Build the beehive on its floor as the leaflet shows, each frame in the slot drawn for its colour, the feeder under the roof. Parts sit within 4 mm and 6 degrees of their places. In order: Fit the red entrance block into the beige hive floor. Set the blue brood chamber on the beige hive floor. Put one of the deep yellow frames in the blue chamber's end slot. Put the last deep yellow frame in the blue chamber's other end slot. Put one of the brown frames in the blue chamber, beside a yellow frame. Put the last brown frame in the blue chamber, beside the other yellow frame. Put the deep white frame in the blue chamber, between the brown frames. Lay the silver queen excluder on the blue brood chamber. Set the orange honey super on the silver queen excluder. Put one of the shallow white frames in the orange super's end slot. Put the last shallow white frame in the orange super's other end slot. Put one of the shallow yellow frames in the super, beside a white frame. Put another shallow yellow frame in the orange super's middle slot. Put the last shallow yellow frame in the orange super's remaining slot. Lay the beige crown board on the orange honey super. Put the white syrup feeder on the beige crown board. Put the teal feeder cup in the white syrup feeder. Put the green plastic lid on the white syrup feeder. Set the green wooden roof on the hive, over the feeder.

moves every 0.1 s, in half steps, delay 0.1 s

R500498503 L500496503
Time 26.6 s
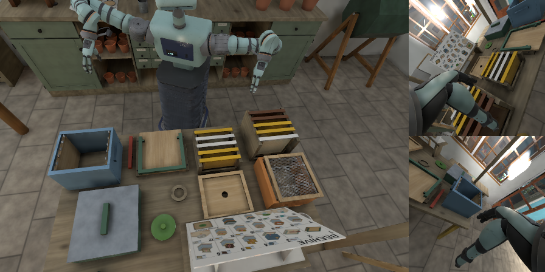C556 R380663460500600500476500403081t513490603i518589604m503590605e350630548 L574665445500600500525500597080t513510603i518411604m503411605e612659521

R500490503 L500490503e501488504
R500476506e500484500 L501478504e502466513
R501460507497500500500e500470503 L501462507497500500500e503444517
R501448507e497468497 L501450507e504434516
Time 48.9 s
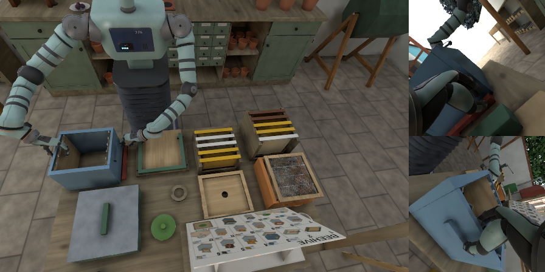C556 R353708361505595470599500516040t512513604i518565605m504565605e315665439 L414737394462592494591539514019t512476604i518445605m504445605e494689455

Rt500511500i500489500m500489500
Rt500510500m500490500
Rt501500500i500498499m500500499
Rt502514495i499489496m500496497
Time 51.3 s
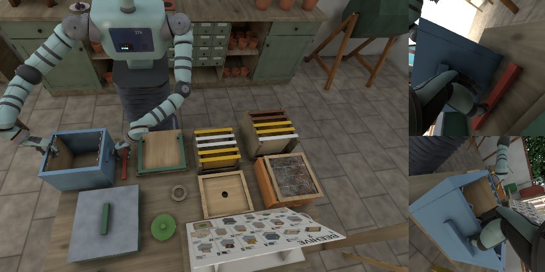C556 R345708360505595470599500516016t513526604i518554605m503555605e314663439 L413735375499594465599507515029t512482604i518440605m503440605e486678443

hold
L501496504
L501500504
L503516506
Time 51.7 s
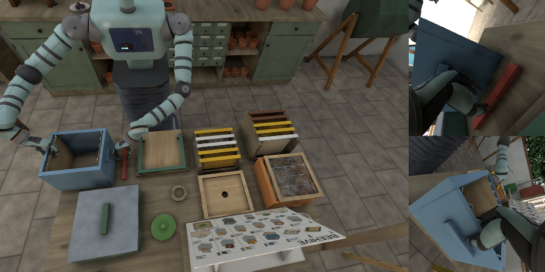C556 R345708360505595471599500516016t513526604i518554605m503555605e314663439 L413735375499594465599507515029t512482604i518440605m503440605e486679444

L501532507
L501534507
L501526504
Rt503534481i498474488 L503512503
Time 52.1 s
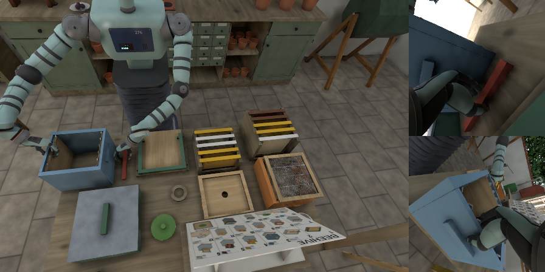C556 R345708360505595471599500516016t513526604i518554605m503555605e314663439 L413743375498594465599508515029t512482604i518440605m503440605e482680445

L501500504
hold
L501496504
Lt500498500i500501500m500503500
Lt500495500i500504500m500505500
hold
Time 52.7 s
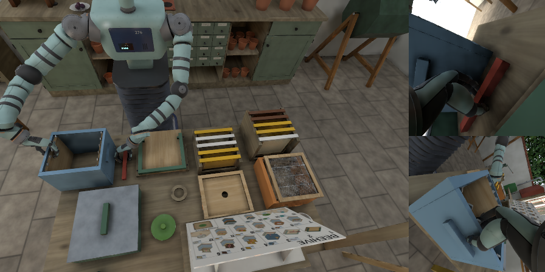C556 R345708360505595471599500516016t513526604i518554605m503555605e314663439 L413744375498594465599507515028t512481604i518440605m503441605e482680445

Rt503533482 Lt500496500m500505500
Lt500496500i500503500m500505500
Li500503500m500505500
Lt500496500i500503500m500505500
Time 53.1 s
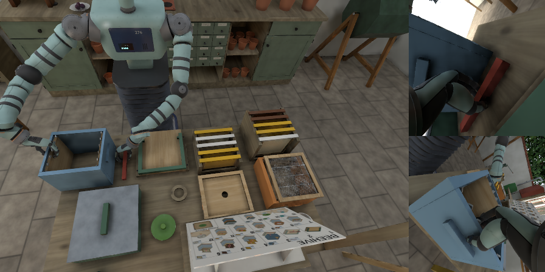C556 R345708360505595471599500516016t513526604i518554605m503554605e314663439 L413744375498594465599507515018t512476604i518444605m503447605e482680445

Lt500501500i500503501m501500500
Li500503501
Li500504500m500499499
Li500507500
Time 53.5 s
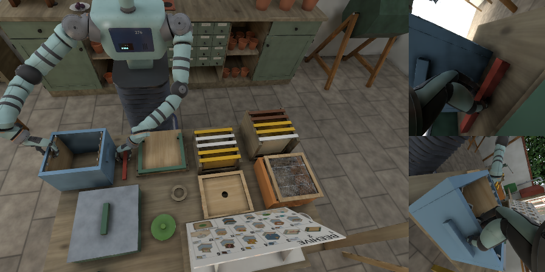C556 R345708360505595471599500516016t513526604i518554605m503554605e314663439 L413743375498594465599507515017t512477605i518447606m504447606e482680445

Lt501496499i500504499m500502499
Lt501487497i500507498m500504499
Lt502479494i499511495m500507498
L501494504t502478493i499513495
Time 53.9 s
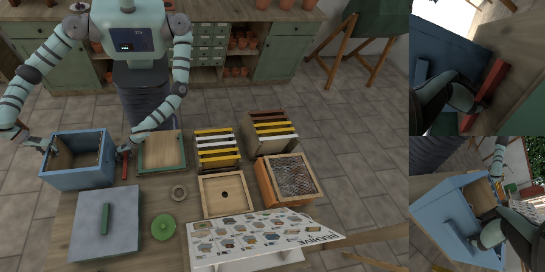C556 R345708360505595471599500516016t513526604i518554605m503554605e314663439 L413744375498594465599507515014t512476604i518450606m504448605e482680445

L501480504500498503500i499514494m500507497
L501464504500496503500
L504454507500486500500
L510446513500478500500
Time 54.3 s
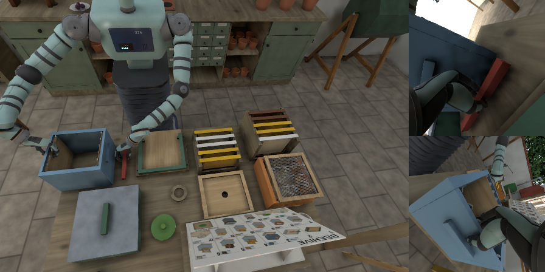C556 R345708360505595471599500516016t513526604i518554605m503554605e314663439 L413740376498594465598508517013t512475604i518450606m503449605e484680445

R501492504500500500500 L517440520500472500500
L524438527500466500500
L531442531500464500500
L540446533500464500500
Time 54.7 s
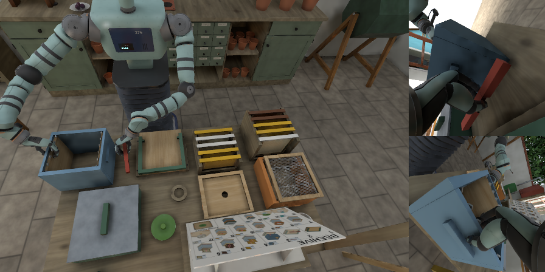C556 R345708360505596471599500516016t513526604i518554605m503554605e314663439 L417726380507594466591508540013t512475605i518451605m503449605e493685450

L543448536500464500500
L546450539501464499500t503478492
L547452543501464499500
L551456545499464499500e509522534
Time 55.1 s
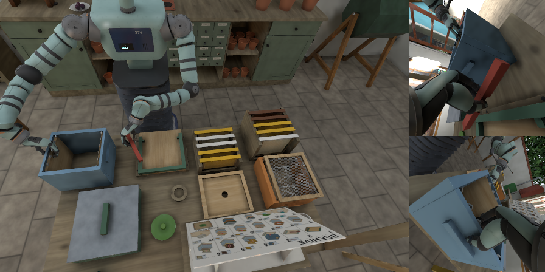C556 R345708360505596471599500516016t513526604i518554605m503554605e314663439 L426717387514594469579508561012t512475605i518451605m503449605e497689457

L551460545499464499500t501482493i499506498m501509497
L550466543501464499500
L547472540501466499500
L544480538501466499500
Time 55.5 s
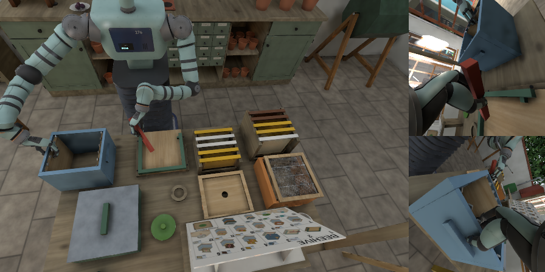C556 R345708360505596471599500516016t513526604i518554605m503554605e314663439 L438708397523594474557509582007t514472604i517456604m503448605e497696468

L540492533503464497500e485518527
L537500531503464497500t499482493i500505498m500510495e495510517
L531508528501464499500e497506514
L527518524501464499500e495506514
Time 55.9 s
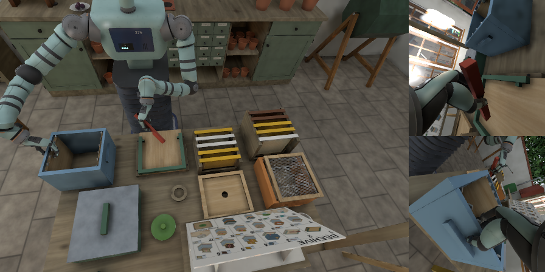C556 R345708360505596471599500516016t513526604i518554605m503554605e314663439 L446706403528594481536508593007t515472604i517456604m503448605e496699473

L523528520500466497500e486510520
L520536514500466500500e479514524
L516544510500466500500e476512521
L511548508501468499500t498482493i499504498e478510517
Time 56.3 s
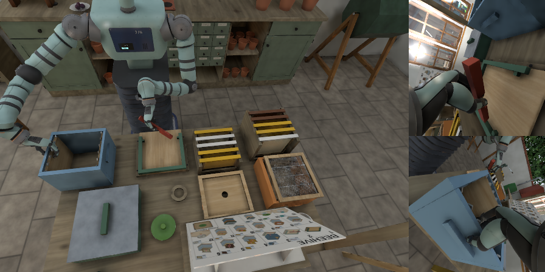C556 R345708360505596471599500516016t513526604i518554605m503554605e314663439 L452714407533594491506508599007t515472604i518456604m503449604e492702479

L509546506501472499500
L506542503500478500500
L503536503499486501500
L501528501499492501500
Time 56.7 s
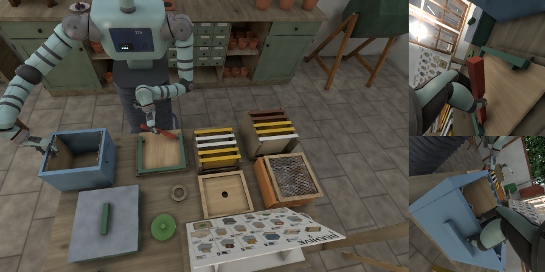C556 R345708360505596471599500516016t513526604i518554605m503554605e314663439 L453723408535594497488507599007t514472604i517456603m502448604e489703481

Rt502533482i498475488m501487494 L504516501500496500500t497482493i500504499m502511496
hold
Lm501509498
hold
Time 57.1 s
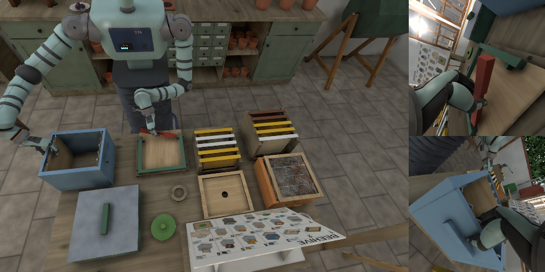C556 R344708360505595471599500515016t513526604i519554605m505554605e314663439 L452727408535594498485508599008t514472604i517455604m504448604e488703481

L507500504500500500500m500510497
L506496508503498494500
L504492513506498489500
L504496513505498483500
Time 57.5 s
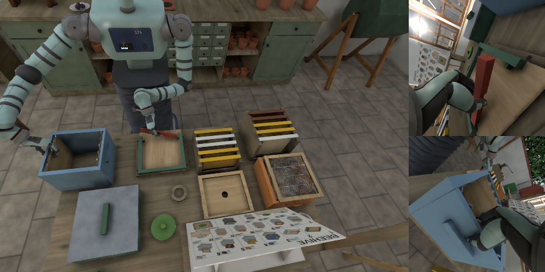C556 R345708360505595471599500515016t513526604i519554605m505554605e314663439 L452727408537593499484507598008t513472604i517455604m503448604e487704481

L506504508507498482500
L507510504508496480500
L509512503510496479500t498482493i500502500
L511514503508496477500
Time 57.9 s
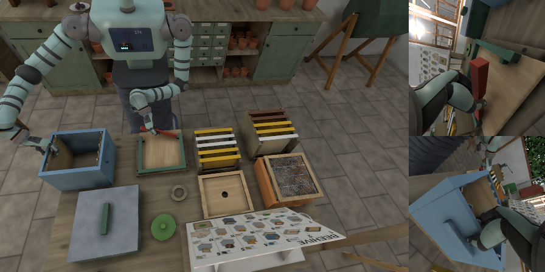C556 R344708360505595471599500515016t513526604i519554605m505554605e314663439 L452727410551586505483504598007t512472604i517457603m503447605e480703480

L513516501507496479500
L511512503507496484500
L506506503506498489500t504489496i500508496m500505499e491494486
Lt504497500i500506497m500501501
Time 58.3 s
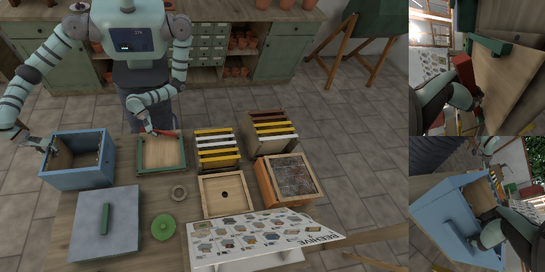C556 R345708360505596471599500515016t513525604i519553605m505554605e314663439 L454730410562577512481501598000t510461600i517456604m503455602e477702478

Lt503502502i500503499m500500502
hold
Lt503499500m500501500
Rt503534482 L501498501t502504502i500498501m500500501
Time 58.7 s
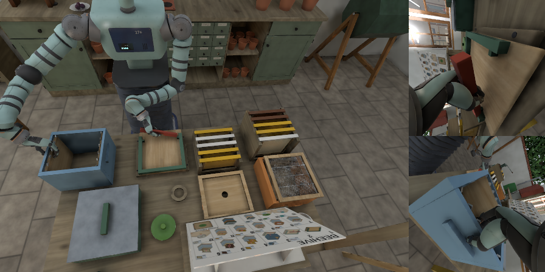C556 R345708360505595471599500515016t513525604i519553605m505554605e314663439 L454731410563576512481501598000t511464602i518458604m503454604e477702478

L500500497504498504500t502501502i500501501m500504501
L500500492509498508500e498492482
L498502490509498511500t501498501
L498502490510498513500t501497499i499502499m500500499e503492477
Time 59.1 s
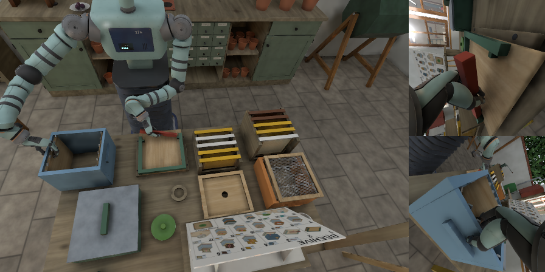C556 R345708360505595471599500515016t513525604i519553605m505554605e314663439 L454731409560578516480496598000t512467604i518457606m503457606e477701476

L500504492510498513500t502489495i499507497m500502498e503492480
L501502490507498513500t502482491i499511494m501504497
L500504492506498514500t502482492i499512494m501505497
L500504494506498514500i498512494
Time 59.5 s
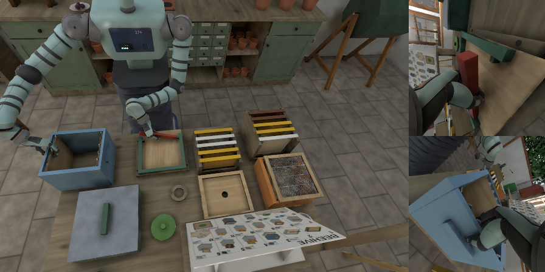C556 R345708360505595471599500515016t513525604i519553605m505554605e314663439 L453733406552582522479487597000t512462603i518458605m504458604e477700473

L501504496506498514500t503486494m500505497
L503504494504498516500m500506497
L501504496503498514500t502495498i496502500m500505498
L503502497503498511500
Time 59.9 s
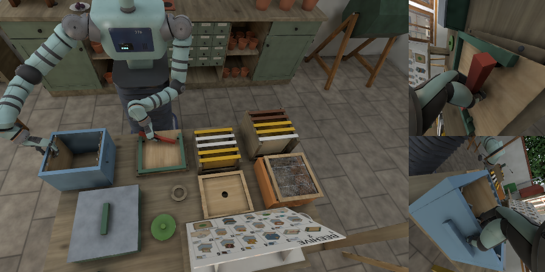C556 R345708360505595471599500515016t513525604i519553605m505554605e314663439 L453735405542587527479481596000t512459602i520463603m504457604e478700472

L501500499503498508500i497503499
L501498501t503498499i498504498m500503499
Li499504498
Lt504496499
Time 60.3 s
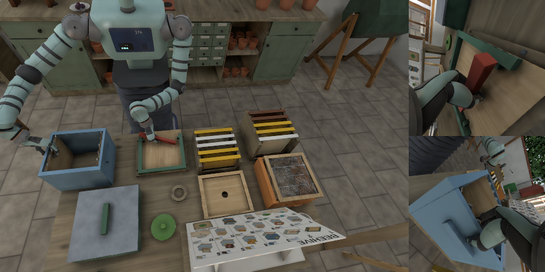C556 R345708360505595471599500515016t513525604i519553605m505554605e314663439 L452736404538588529479478595000t510461602i518461604m504457605e478700472

Lt503496499i500502499m500503499
L503496500494504503500t501499500i500501500m500501500
L504494499490506507500t500501500i500499500m500499500
L504494499489506509500t500502500i500499500
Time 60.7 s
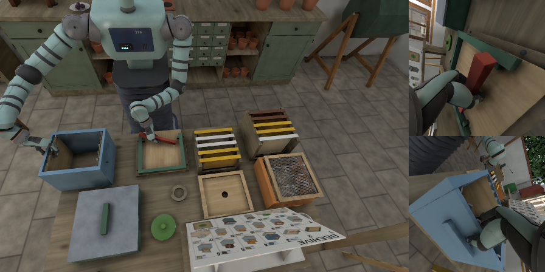C556 R345708360505595471599500515016t513525604i519553605m505554605e314663439 L452736404537589526481480596000t510462602i518460605m504457606e481700472

L501496499489506509500t500502500i500498499m500498499
L501496499490506510500t501503500i500497500m500498499
L504496499490506510500t501508501i500492500m500493500
L503496500490506510500t502515502i501485501m500489500
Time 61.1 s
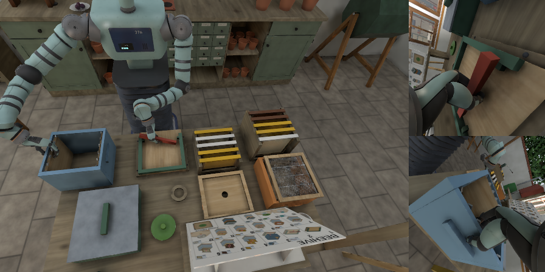C556 R345708360505595471599500515016t513525604i519553605m505554605e314663439 L452735403532593517487487598000t509463602i518458604m504454605e486701474

L503496500490506510500t503520502i501482501m500484500
L503498497492506511500t502521502i500480501m500483500
L503498497492508511500t501514501
L504498499493508510500i499490500
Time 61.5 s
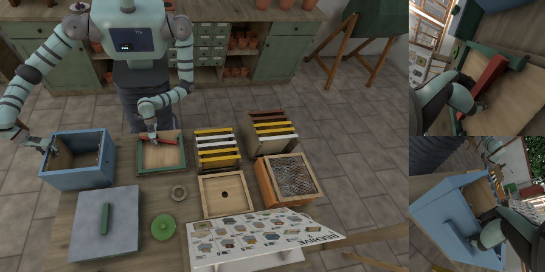C556 R345708360505595471599500515016t513525604i519553605m505554605e314663439 L452735402526596510492492599028t512481604i518441605m504439605e491701474

L504498499493508510500i500494500e531494497
L503498497493508510500i500496500
L503498497494506511500
L503498497494506511500i500501500
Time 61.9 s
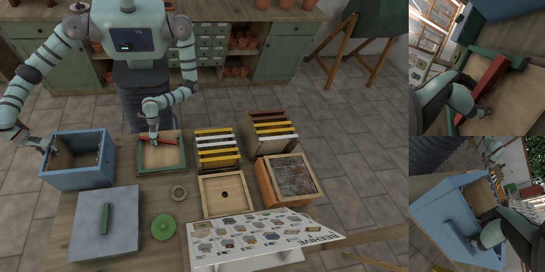C556 R345708360505596471599500515016t513525604i519553605m505554605e314663439 L453736400518598502499498600044t512488605i518431605m504433605e498699475

L503496497496508510500
Rt504534481m499488495 L503496500499506507500
hold
hold
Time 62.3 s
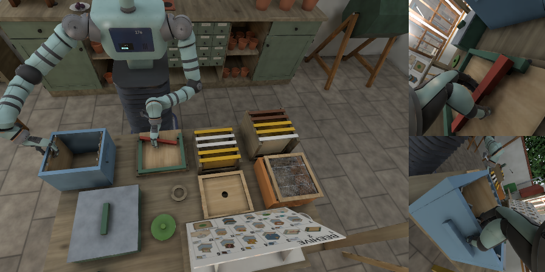C556 R345708360505595471599500515016t513525604i519553605m504554605e314663439 L453736399513599500503500600044t512489605i518432605m504433605e502699475

L509490503497502514500t501497500i500503500m500503500
L514482505495504528500t501495500i500505500m500505500
L516480507495504531500m500505500
L514484505495504526500t500495500i500505500m500505500e541488512
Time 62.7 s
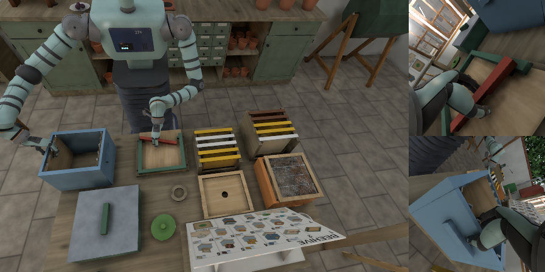C556 R345708360505595471599500516016t513526603i519554605m503554605e314663439 L454734400502600498505502600039t513487605i518434605m504435605e506698477

L509490503497502514500t500498500i500501500m500501500
L503494503t500491498i500506499m500503499
Lt500498500i500501500m500501500
Lt500492498i500506499m500504499
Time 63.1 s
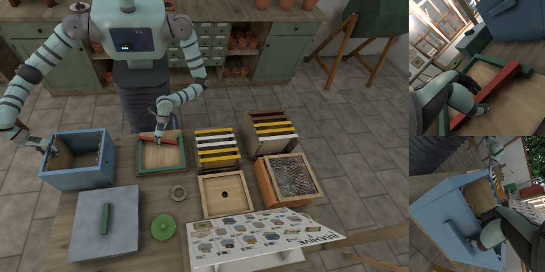C556 R345708360505595471599500516016t513526603i519553605m503554605e314663439 L455732400490599496506505600028t513480604i518440605m504439605e512697479

Lt500500501i500501501m500502501
Lt500497500i500503500m500504500
Li500503501m500504501
Lt500497500i500505500m500505500
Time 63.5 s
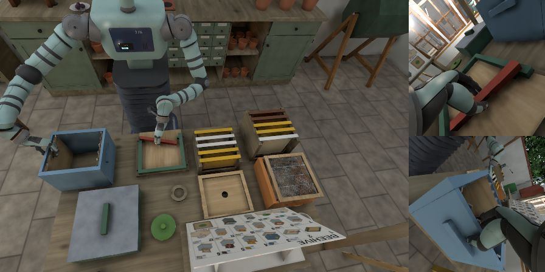C556 R345708360505595471599500516016t513526603i519553605m503554605e314663439 L455732400490599496506505600022t513477604i518443605m504443605e512697479

Lt500497500m500505500
Li500506500m500506500
Lt500501500i500505500m500503500
Lt499500500i500501500m500501500
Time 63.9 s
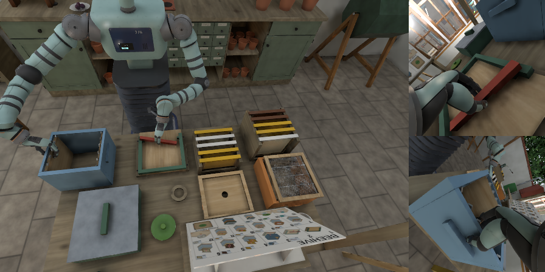C556 R345708360505595471599500516016t513526603i519553605m503554605e314663439 L455732400490599496506505600015t513476604i518448606m504448606e512697479

Lt500492498i500503498m500502498
Lt501483495i500507497m500504498
L503494503t502479493i499511496m500506497
L503482503500498500500t502482493
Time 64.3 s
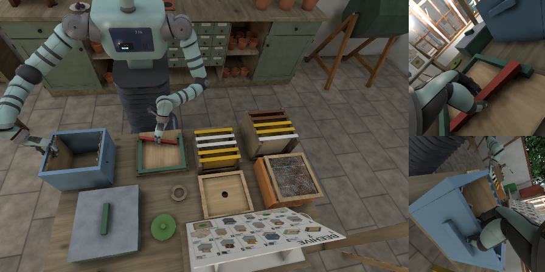C556 R345708360505595471599500516016t513526603i519553605m503554605e314663439 L455732400490599496506505600013t513474604i518449605m504448605e512697479

L503468506501496499500t502482494i499512496m500507497
L503462520503488494500
L506462534503480491500
Rt503534482m501487494 L508474538504478490500
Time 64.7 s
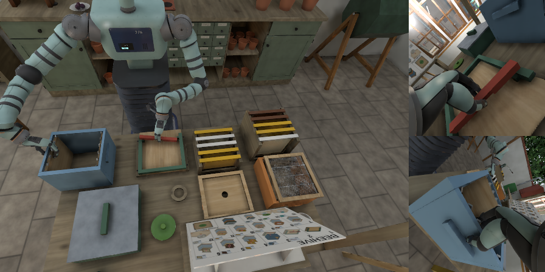C556 R345708360505596471599500516016t513526603i519553605m503554605e314663439 L455726403493600497499503600013t513474604i517448605m503448605e508699481

L507490535504478490500
L505506524504484493500
L503516511501492496500
L503512506501496499500
